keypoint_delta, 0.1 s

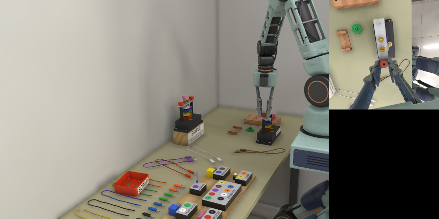R 407 551 1607, 0 100 0, 92 0 -38, 20. Base. Camera 1358, -1 31 95, 100 5 0

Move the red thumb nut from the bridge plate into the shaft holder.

R500497500505500485494500519
